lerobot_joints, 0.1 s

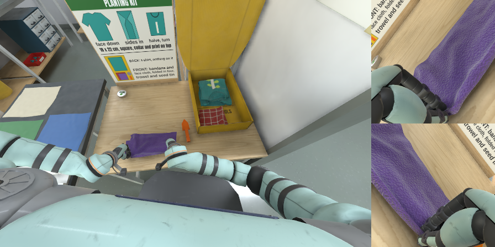R joints 30 6 -72 100 25 -98 90, 298 108 797, -1 0 -100, 91 41 -1, 0, tips 13 33 106, 18 43 106, 3 43 105. L joints 45 82 -112 135 -2 -71 139, 247 314 797, 0 0 -100, -100 -4 0, 0, tips 12 -32 105, 17 -43 106, 4 -41 105. Torso joints 299. Base. Head 7 55. Camera 98 10 1412, 50 6 -86, 12 -99 -1
{"right_j1.pos": 30.3, "right_j2.pos": 5.6, "right_j3.pos": -72.1, "right_j4.pos": 100.5, "right_j5.pos": 24.7, "right_j6.pos": -98.1, "right_j7.pos": 90.0, "right_grip.pos": 0, "right_thumb_x.pos": 13.2, "right_thumb_y.pos": 32.8, "right_thumb_z.pos": 105.7, "right_index_x.pos": 17.9, "right_index_y.pos": 43.2, "right_index_z.pos": 105.7, "right_middle_x.pos": 3.1, "right_middle_y.pos": 42.5, "right_middle_z.pos": 105.1, "left_j1.pos": 45.1, "left_j2.pos": 82.1, "left_j3.pos": -111.9, "left_j4.pos": 134.7, "left_j5.pos": -1.5, "left_j6.pos": -71.1, "left_j7.pos": 139.4, "left_grip.pos": 0, "left_thumb_x.pos": 12.3, "left_thumb_y.pos": -31.9, "left_thumb_z.pos": 104.8, "left_index_x.pos": 17.2, "left_index_y.pos": -42.8, "left_index_z.pos": 105.7, "left_middle_x.pos": 4.0, "left_middle_y.pos": -41.1, "left_middle_z.pos": 104.9, "t1.pos": 298.8, "forward.pos": 0.0, "left.pos": 0.0, "turn_left.pos": 0.0, "pan.pos": 6.7, "tilt.pos": 55.4}

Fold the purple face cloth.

{"right_j1.pos": 29.9, "right_j2.pos": 5.8, "right_j3.pos": -72.3, "right_j4.pos": 101.0, "right_j5.pos": 24.5, "right_j6.pos": -98.5, "right_j7.pos": 90.1, "right_grip.pos": 0, "right_thumb_x.pos": 13.4, "right_thumb_y.pos": 48.0, "right_thumb_z.pos": 99.9, "right_index_x.pos": 16.9, "right_index_y.pos": 33.1, "right_index_z.pos": 101.9, "right_middle_x.pos": 3.6, "right_middle_y.pos": 38.4, "right_middle_z.pos": 103.0, "left_j1.pos": 44.4, "left_j2.pos": 82.0, "left_j3.pos": -111.9, "left_j4.pos": 135.0, "left_j5.pos": -1.8, "left_j6.pos": -71.8, "left_j7.pos": 139.7, "left_grip.pos": 0, "left_thumb_x.pos": 13.6, "left_thumb_y.pos": -44.6, "left_thumb_z.pos": 100.4, "left_index_x.pos": 16.6, "left_index_y.pos": -34.3, "left_index_z.pos": 102.4, "left_middle_x.pos": 3.6, "left_middle_y.pos": -39.6, "left_middle_z.pos": 103.8, "t1.pos": 298.8, "forward.pos": -0.1, "left.pos": 0.1, "turn_left.pos": 0.0, "pan.pos": 6.7, "tilt.pos": 55.4}
